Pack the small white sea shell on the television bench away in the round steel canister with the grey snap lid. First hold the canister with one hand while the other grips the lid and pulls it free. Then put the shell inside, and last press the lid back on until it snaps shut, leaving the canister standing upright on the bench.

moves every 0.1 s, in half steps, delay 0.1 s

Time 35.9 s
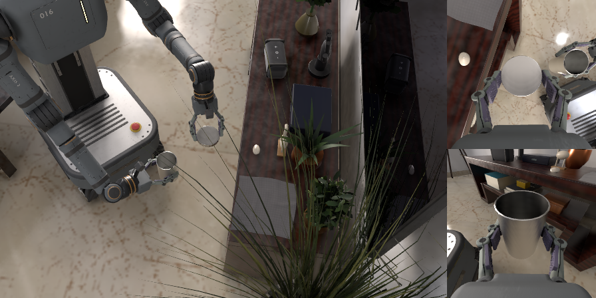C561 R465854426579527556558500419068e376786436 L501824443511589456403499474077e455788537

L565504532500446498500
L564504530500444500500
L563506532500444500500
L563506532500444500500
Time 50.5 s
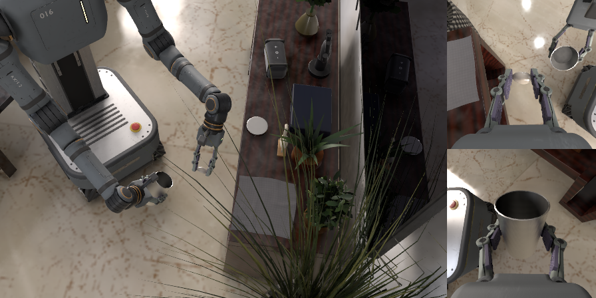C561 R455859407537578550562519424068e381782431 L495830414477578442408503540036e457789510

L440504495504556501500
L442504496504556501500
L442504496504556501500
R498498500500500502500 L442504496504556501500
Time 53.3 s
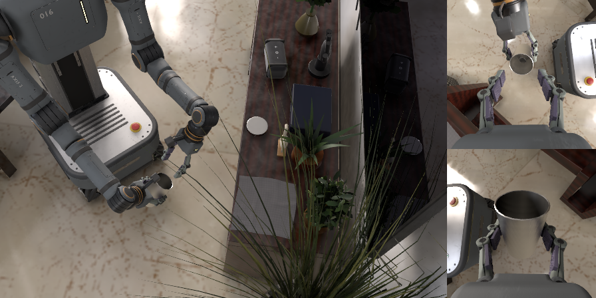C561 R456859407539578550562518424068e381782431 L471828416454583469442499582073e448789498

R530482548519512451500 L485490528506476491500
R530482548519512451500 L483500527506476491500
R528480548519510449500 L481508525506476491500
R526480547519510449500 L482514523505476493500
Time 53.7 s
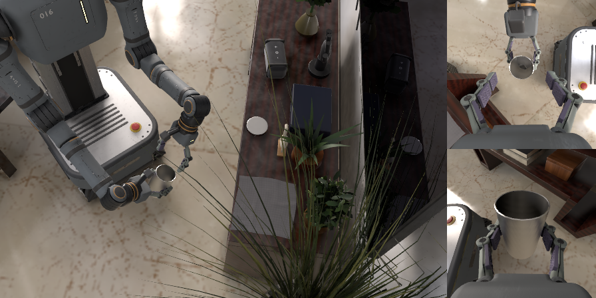C561 R461856414560559554561510421068e376786435 L469826420462586466432499574094e441791503

R526482545519510451500 L484514520505480493500
R522484538518510458500 L489510514505486497500
R517486529514508468500 L492504509
R511490518508504479500
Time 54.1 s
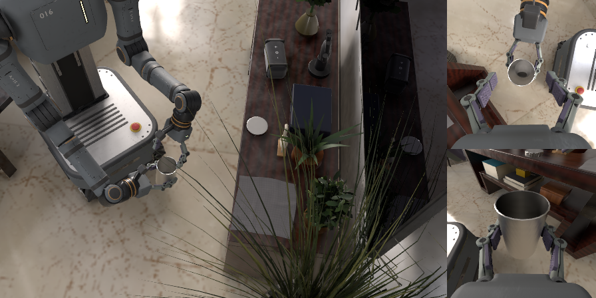C561 R465854421575536556559503419068e375786436 L466828423469588464424500565094e434792506

hold
hold
hold
hold
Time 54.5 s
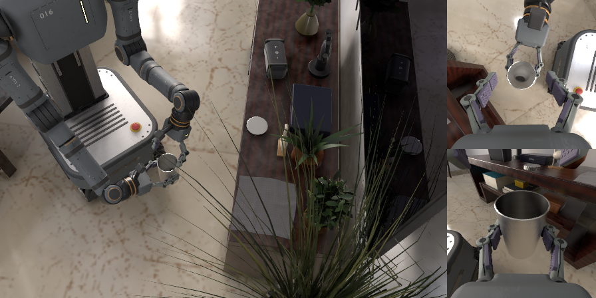C561 R466853423579528555557500418068e376786435 L466828424470588464424500564094e433792506

L500498500
L500500500500500498494
L500514500
L500530500
L500546502
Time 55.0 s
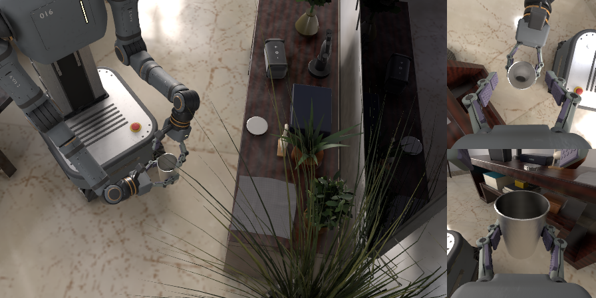C561 R466853423579527555557500418068e376786435 L466829424470589465424500564092e433792506

L502556502
L502556502
L502550502
L500534502
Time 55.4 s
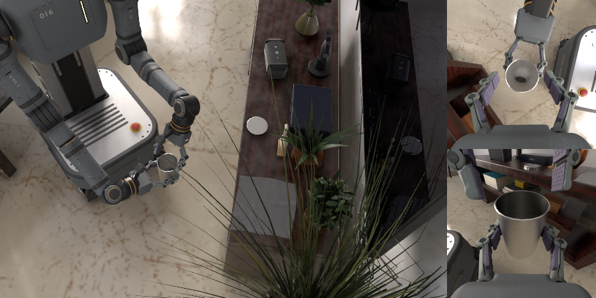C561 R466853423579528555557500418068e376786435 L466837424470589465424500565088e433792507

L500518502
hold
L500500502500500500467
hold
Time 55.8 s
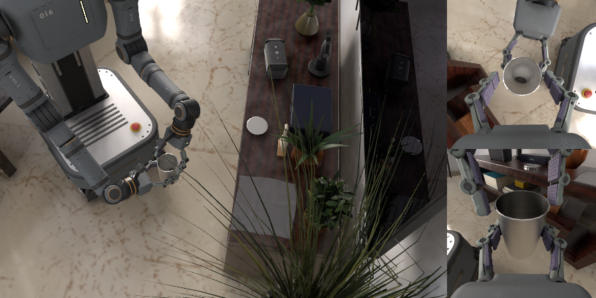C561 R466853423579528555557500418068e376786435 L466841424470589465424500565088e434792508

hold
L498498500
hold
hold
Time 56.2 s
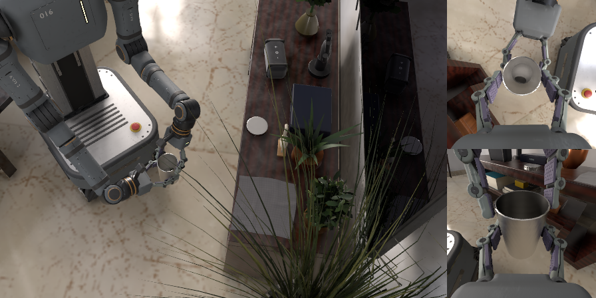C561 R466853423579528555557500418068e376786435 L466841424470589465424500565071e434792508

hold
hold
R500498502500500500532
hold
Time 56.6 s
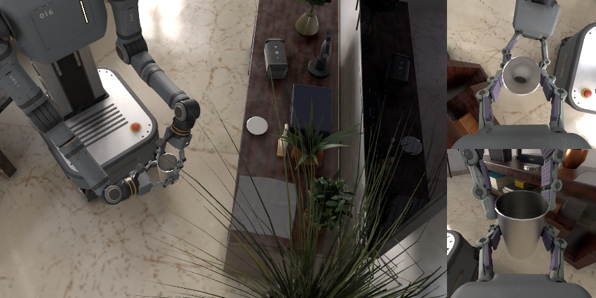C561 R466853423579527555558500418068e376786435 L466841424470589465424500565069e434792508

L500500500498498500500
hold
hold
hold
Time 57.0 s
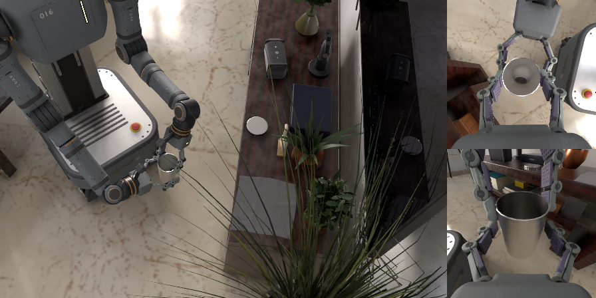C561 R466853423579527555558500418098e376786435 L466841424470589464423500564067e434792508

R496496499
R485492491
R471488483 L502496502
R449480467 L509490506500492500500
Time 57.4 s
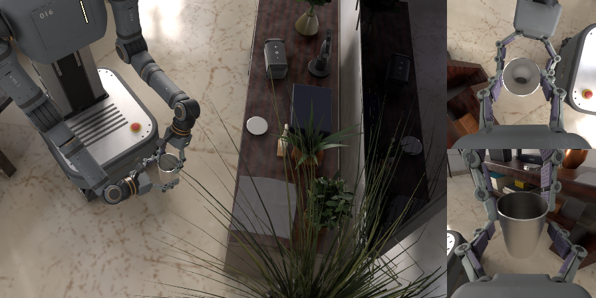C561 R466853423579528555557500418100e375786435 L466841424470588464423500564067e434792509

R431474453 L520482514500482500500
R418470445 L534470524500468500500
R415468442 L547462533500458500500
R426472450 L558456541500450500500
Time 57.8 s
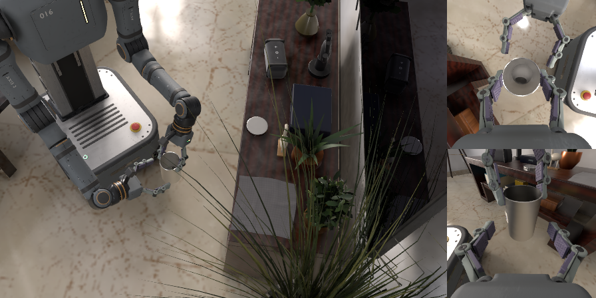C561 R459851418579528555557500418100e368789436 L468840425472588463420500560067e434793511

R442478463 L561454543500448500500
R463484477 L565452544500446500500
L565452544500446500500
L567454544500446500500
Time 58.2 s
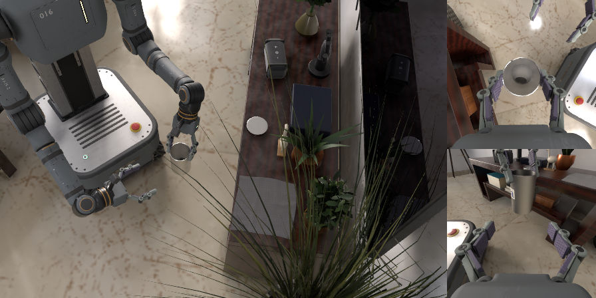C561 R447847410579528555557500418100e361790435 L478833431484589456406500535067e439793521

L567454544500446500500
R500498500 L567456546500446500500
L569456547498444500500
L570458549498444500500
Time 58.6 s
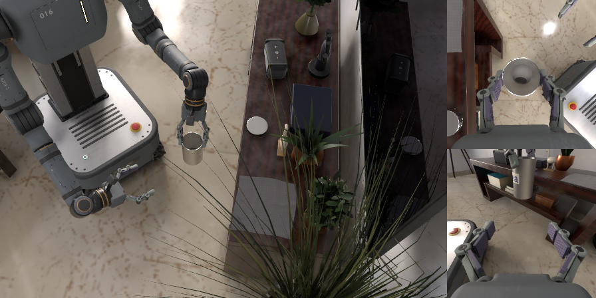C561 R446846410579528555557500418100e360790435 L487827437495589454401500511067e447791531

L572458549500444500500
L574458550500446500500
L574460550500446500500
L576462550500444500500
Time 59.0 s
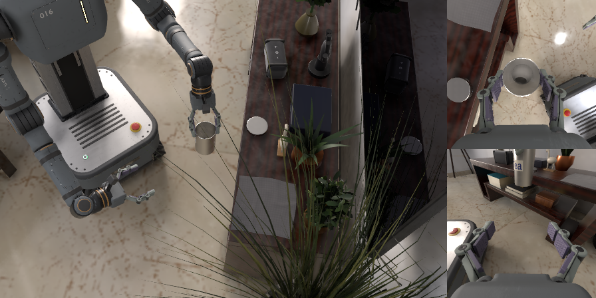C561 R447846410579527555558500418100e360790435 L499820445510588454402500478067e457785542

L578464552500444500500
L580466553500444498500
L584468555500444498500
L585472558500444498500
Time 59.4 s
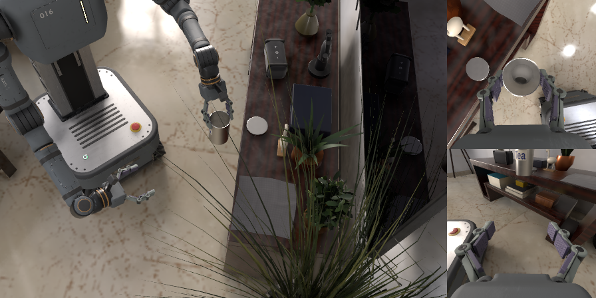C561 R447846410579527555557500418100e360790435 L509816452521589459411499454067e470776551

L587474558498444500500
L589476560498446500500
L590480563498446500500
L594484565500446500500
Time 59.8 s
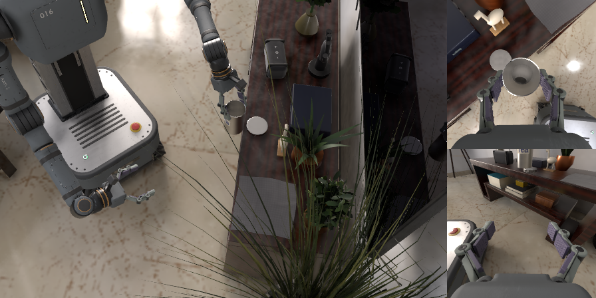C561 R447846410579528555557500418100e360790435 L524811462533588467431499428067e481762558

L596488568500444498500
L600492568500444498500
L601496571500444498500
L601504571500446500500
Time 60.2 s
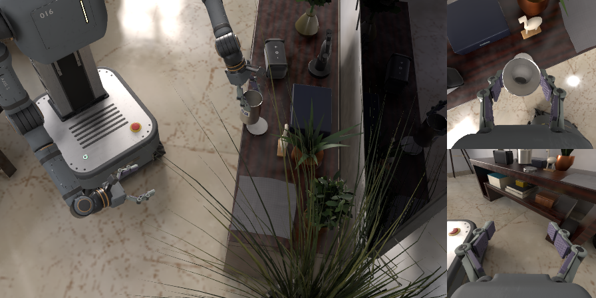C561 R447846410579528555557500418100e360790435 L539810471541588478454499411067e488751560

L596514568500450500500
L576528554500460498500
L550538537500472498500
L527532521
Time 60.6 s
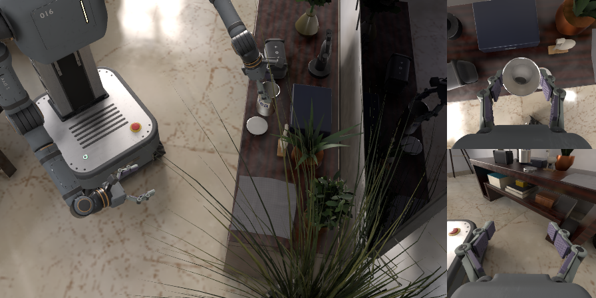C561 R447846410579528555557500418100e360790435 L553811480545589488476499403067e489752558

L510520510
L501508504
hold
hold
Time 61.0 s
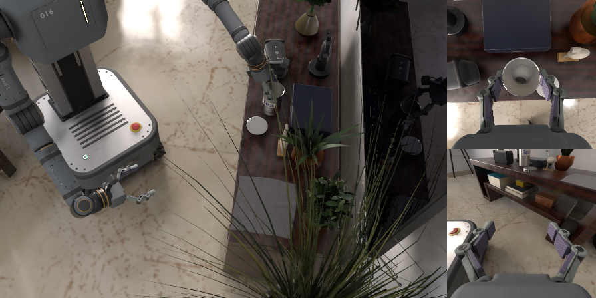C561 R447846410579528555557500418100e360790435 L558816484547588492486499401067e487757556

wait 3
L496496499
L496494499
hold
hold
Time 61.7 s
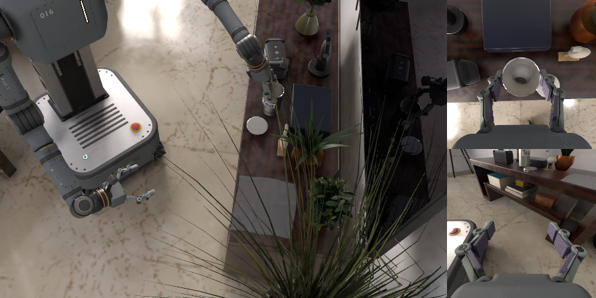C561 R447846410579528555557500418100e360790435 L557816484546588493485499401067e486757556

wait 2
L498504502
L498512502
L498518502
L498518500500500500525
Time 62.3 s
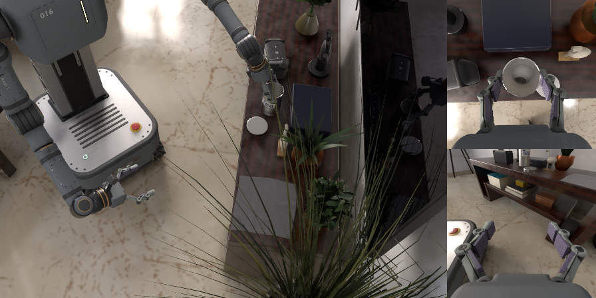C561 R447846410579528555557500418100e360790435 L557817484546588493485499401067e486758556

L498512500
L498506500
hold
hold
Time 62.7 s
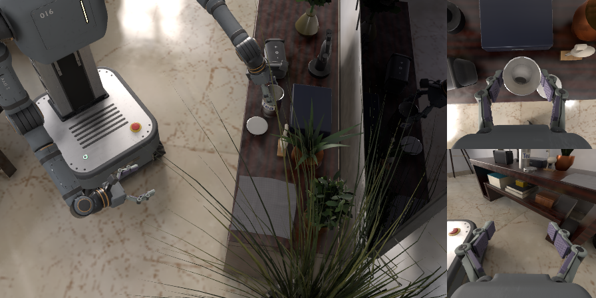C561 R447846410579528555557500418100e360790435 L557820484546588493485499401076e485760555

hold
L498494500
L496472501
L486452500500498500500
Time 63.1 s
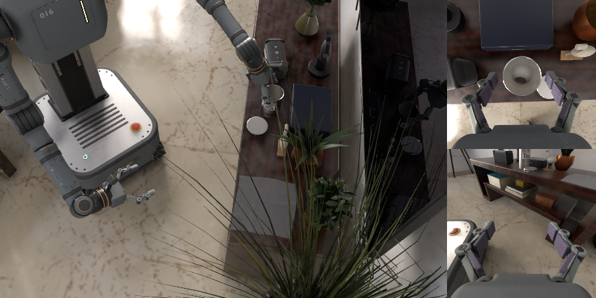C561 R447846410579528555557500418100e360790435 L557820484546588493485499401092e485760555

L452450494504490501500
L417466485508484501500
L398508466508480501500
L402548448506478501500
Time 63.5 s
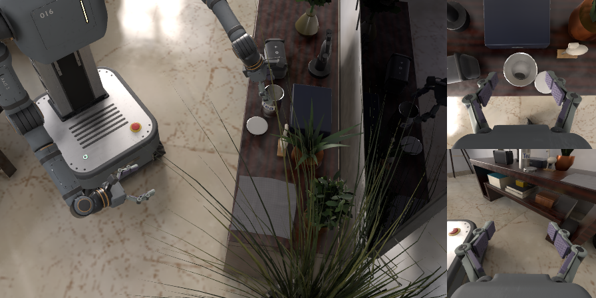C561 R447846410579528555557500418100e360790435 L552814483546588495489501401092e486757557

L426580424502482502500
L451594408498488502500
L473586410496496501500
L487568423494500501500
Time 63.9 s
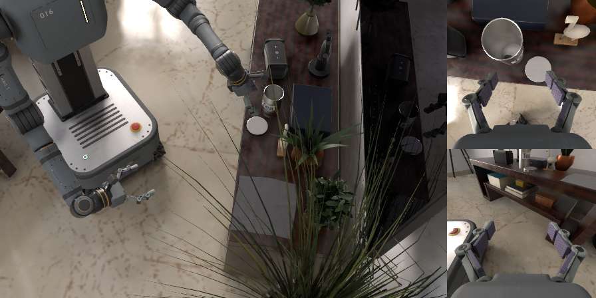C561 R447846410579528555557500418100e360790435 L540823474546589501499502400092e472779542

L495542448
hold
L498508487
hold
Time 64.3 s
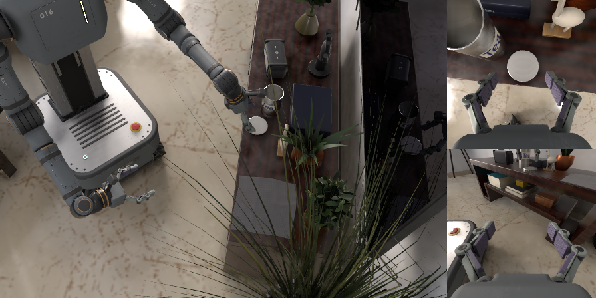C561 R447846410579528555557500418100e360790435 L539832465545589500499500400092e465786530

hold
hold
L506510501
L512522500
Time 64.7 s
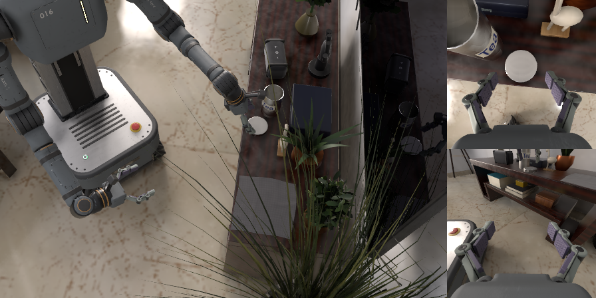C561 R447846410579528555557500418100e360790435 L539833464545589499499500400092e464786529

L518536501
L522542500
L520544502
L518538501
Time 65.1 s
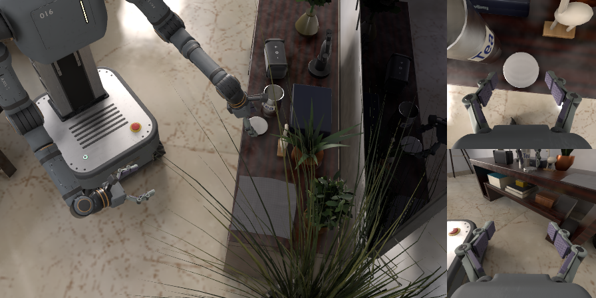C561 R447846410579528555557500418100e360790435 L542838464545589499499500400092e465786528

L512526500
hold
hold
L500498502500500500467
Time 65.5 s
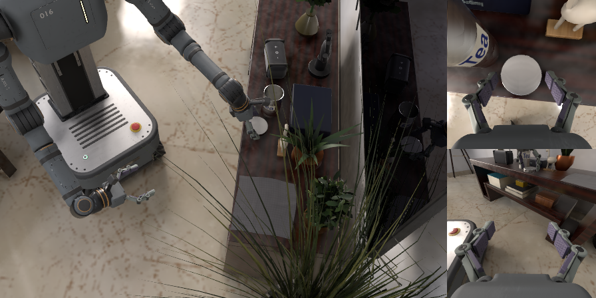C561 R447846410579528555557500418100e360790435 L544842464545589499499500400092e465786526

hold
hold
hold
hold
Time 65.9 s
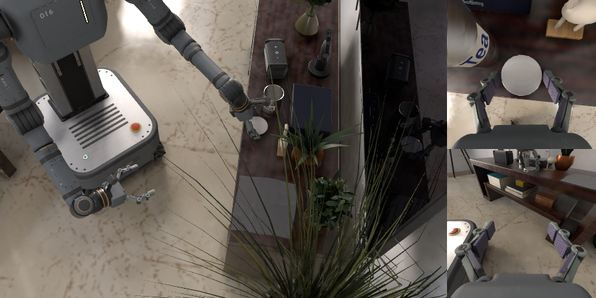C561 R447846410579528555557500418100e360790435 L544843464545589499499500400079e465786526

hold
L500498500
hold
L500494500
L496476499
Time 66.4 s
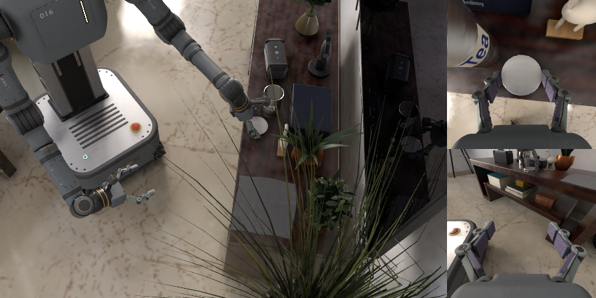C561 R447846410579528555557500418100e360790435 L544842464545589499499500400077e465786526

L492450501500502498500
L477416504500506498500
L464392508498510498500
L466374522498514500500
